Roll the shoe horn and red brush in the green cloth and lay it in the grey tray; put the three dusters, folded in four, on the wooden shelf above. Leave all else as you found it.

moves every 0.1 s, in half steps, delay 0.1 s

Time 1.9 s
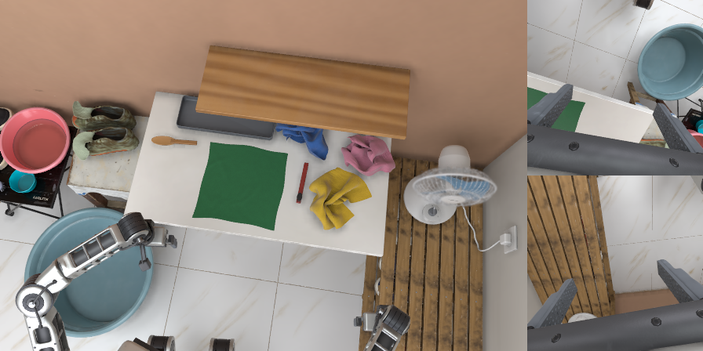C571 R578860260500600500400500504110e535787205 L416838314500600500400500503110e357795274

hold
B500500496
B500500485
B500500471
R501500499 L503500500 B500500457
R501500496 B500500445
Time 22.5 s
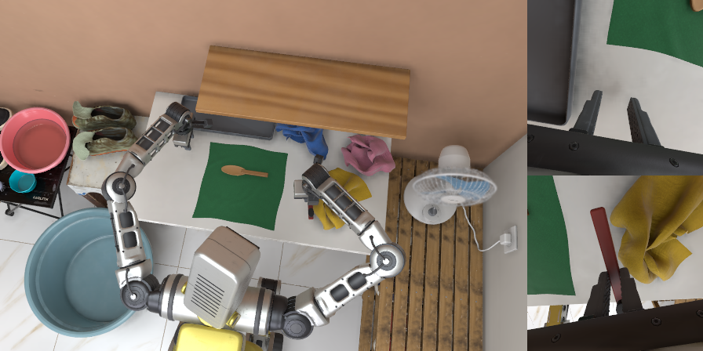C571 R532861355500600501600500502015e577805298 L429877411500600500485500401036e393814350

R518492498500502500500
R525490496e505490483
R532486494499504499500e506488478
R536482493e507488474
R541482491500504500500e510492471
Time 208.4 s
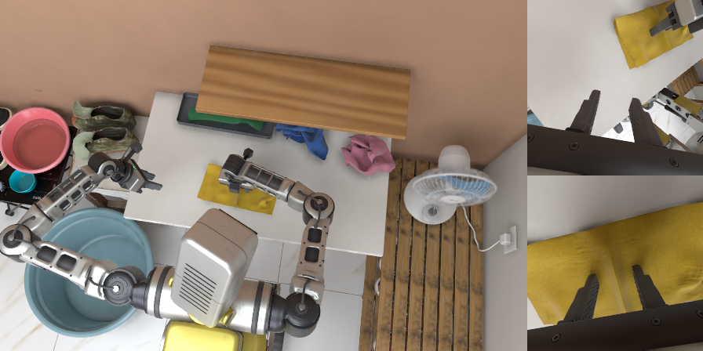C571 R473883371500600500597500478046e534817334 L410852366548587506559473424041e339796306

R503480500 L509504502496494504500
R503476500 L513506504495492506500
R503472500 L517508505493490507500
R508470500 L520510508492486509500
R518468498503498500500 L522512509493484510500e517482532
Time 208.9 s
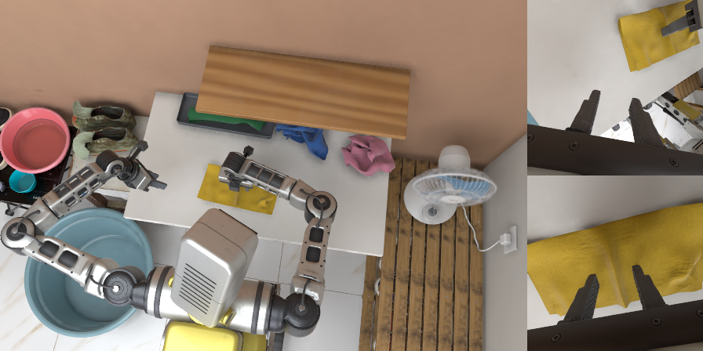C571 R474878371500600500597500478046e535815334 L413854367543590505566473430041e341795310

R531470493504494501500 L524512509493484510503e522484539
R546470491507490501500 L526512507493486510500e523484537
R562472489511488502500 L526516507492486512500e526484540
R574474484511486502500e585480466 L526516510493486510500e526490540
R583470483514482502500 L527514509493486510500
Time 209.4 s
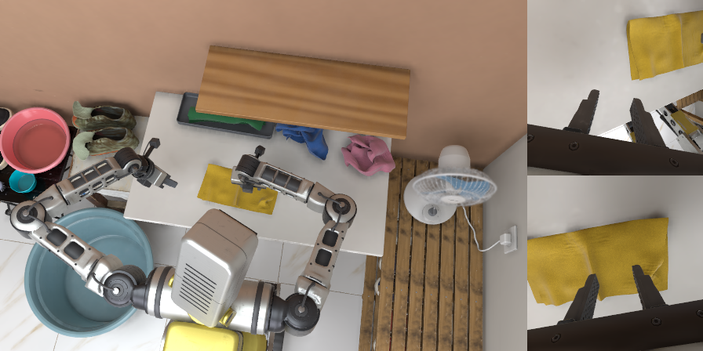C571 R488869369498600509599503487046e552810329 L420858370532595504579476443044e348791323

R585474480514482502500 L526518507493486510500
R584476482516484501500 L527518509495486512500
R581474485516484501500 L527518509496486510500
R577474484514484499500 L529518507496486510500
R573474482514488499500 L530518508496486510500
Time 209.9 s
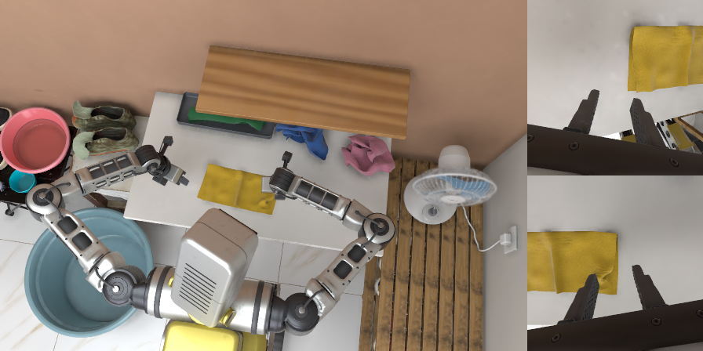C571 R508862364495598521600505502046e571806316 L427862372524597503587481454044e355789331

R569474484515488498500 L529518510495488512500
R569476484514488497500 L530520508495488512500
R569478484514490497500 L530522508498488511500
R569478484515490498500 L532522510499488510500
R566478484517490496500 L532524510499490510500
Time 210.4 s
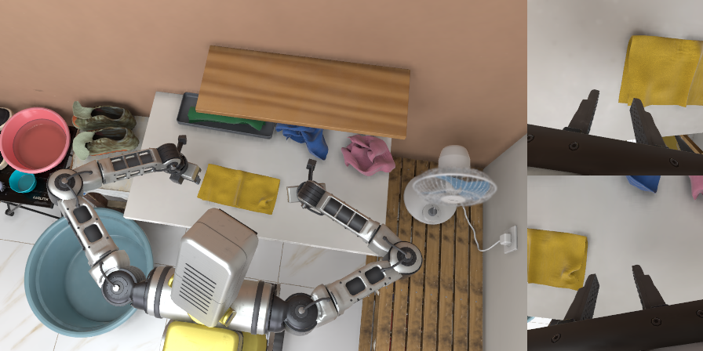C571 R527856360494594534599502513046e585803297 L435868374513599502593489465044e367788341

R559480486514492497500 L534524510498490511500
R545486489511494497500 L533524508496490510500
R531492493507496498500 L530524508498490509500
R517496496504498498500 L526520507499492507500
L522516506500494506500
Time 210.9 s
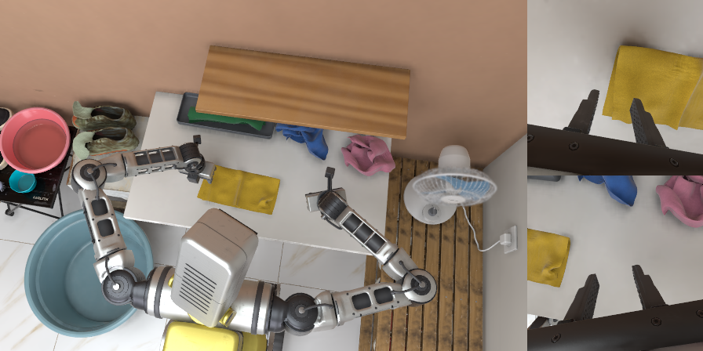C571 R539852357493590544598498519046e591801280 L444874377503600500597497474044e380790349

L517512505500496506500
L510508504
L504506501500498500500
L501502501500498500500
L500500500
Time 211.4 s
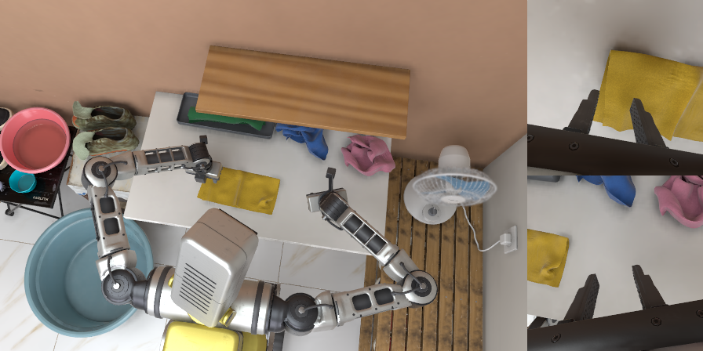C571 R540852357494590544598498519046e592801279 L447877378500600500597500477044e387792351

hold
hold
L500504500
L501510499500500497500
L504518496498500496500
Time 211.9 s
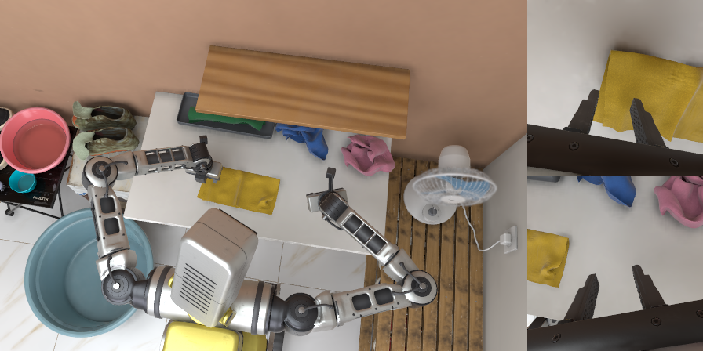C571 R540852357494590544598498519046e592801279 L447877378501600500597499477044e387792351

L504522496498500496500
L504522496501500496500
L503522497500500497500
L501518499e504502501
L500514500
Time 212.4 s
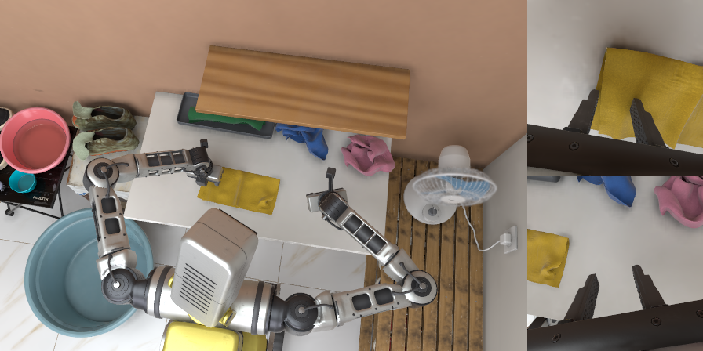C571 R540852357494590544598498519046e592801279 L448883377504600499597496477044e387795351

L500508500
L500506500
hold
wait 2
L500506500501500499496
L503506500
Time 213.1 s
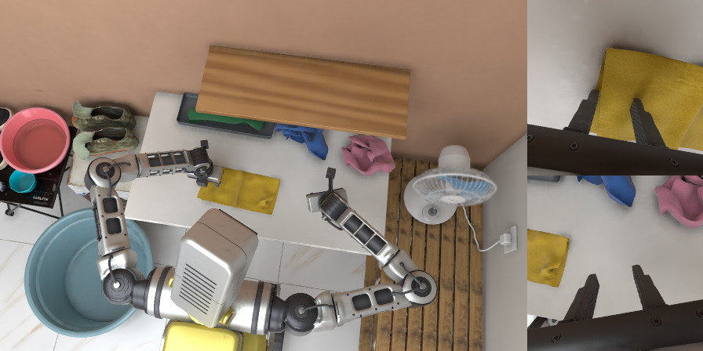C571 R540852357494590544598498519046e592801279 L448884377503600500597497477043e387795352

L504506498499502499496
L504506498
L506506497499500499496
L506506497
L506506497499500499496
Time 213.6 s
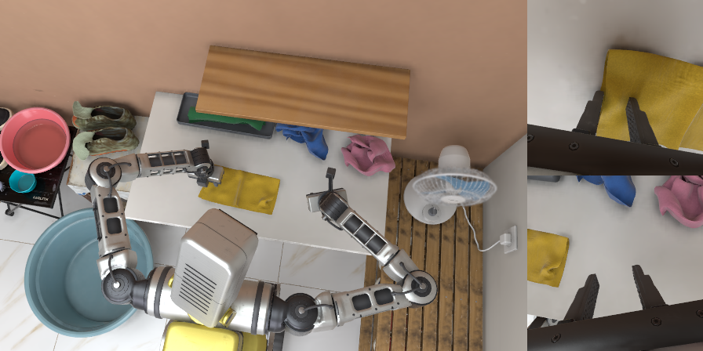C571 R540852357494590544598498519046e592801279 L448884377503600500597497477033e388795352

L506506497
L507506498499500499496
L507506498
L506506497501500499496
L506506497
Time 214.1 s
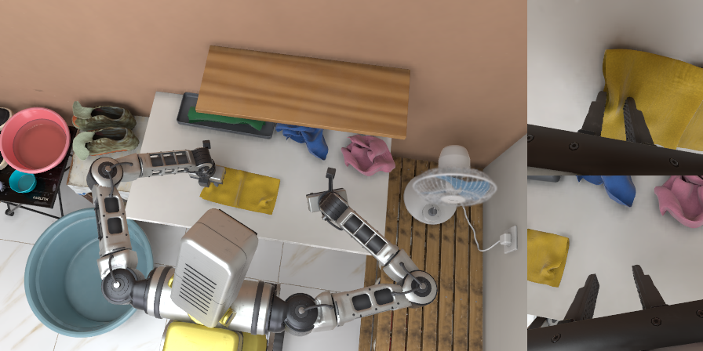C571 R540852357494590544598498519046e592801279 L450884377503600499597497477025e389795352

L506506497499500499496
L506506497
L506506497499500499496
L507506495
L507506495500500500496
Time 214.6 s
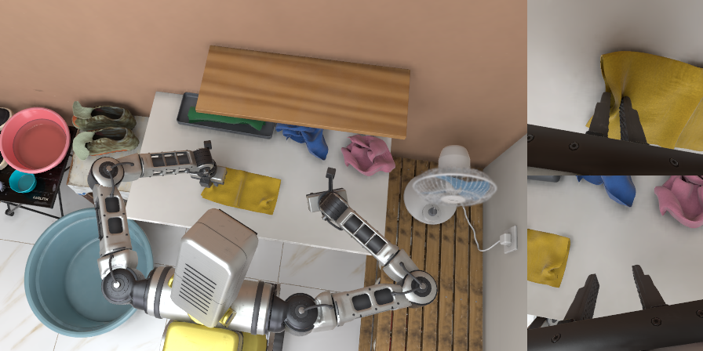C571 R540852357494590544598498519046e592801279 L451884376504600500597496477014e390795352

L506506497
L506506497499502499497
L506506497
L506506497500500500497
L506506497
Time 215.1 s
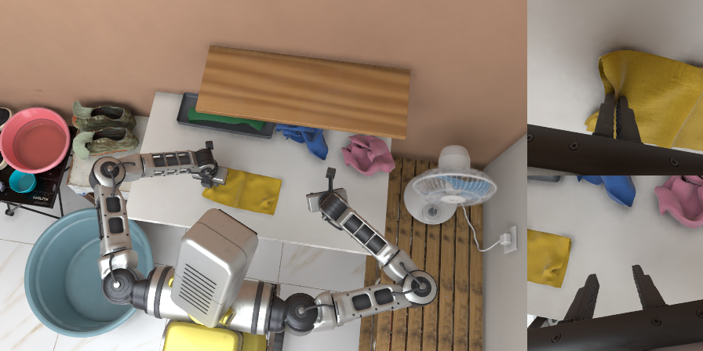C571 R540852357494590544598498519046e592801279 L452884376504600500597496477006e390796352

L506506497
hold
hold
L500506497499500499506
hold
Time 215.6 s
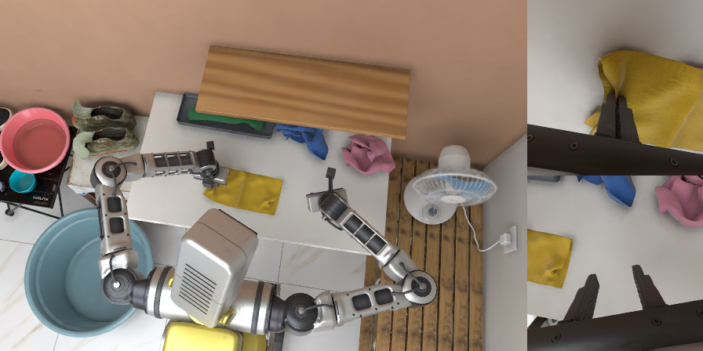C571 R540852357494590544598498519046e592801279 L453884376504600500597497477003e391796353

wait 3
L503502497
L503500497
L504492498
L504484498
L506476500
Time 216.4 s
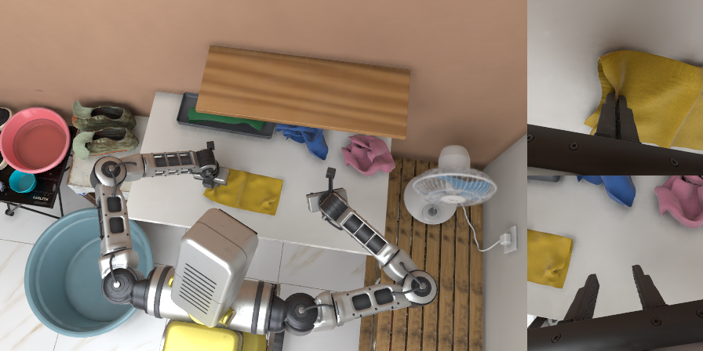C571 R540852357494590544598498519046e592801279 L453883375504600500597496477003e391795352

L506474500
L506474500
L506474500
L506476500
L504480498
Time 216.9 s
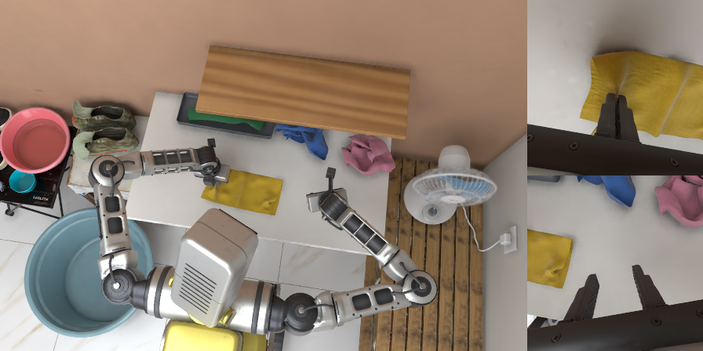C571 R540852357494590544598498519046e592801279 L455877375504600500597496477003e391792352

L504488498
L503492500
hold
hold
hold
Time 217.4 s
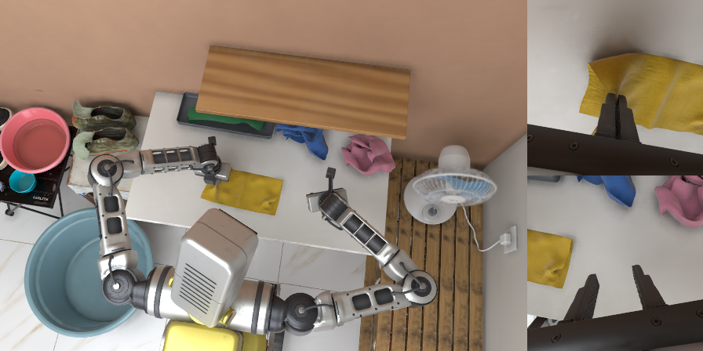C571 R540852357494590544598498519046e592801279 L456873375504600500597496477003e391790352

hold
L500504500
L499508501
L499514501
L497520500
L497524500
L497524500
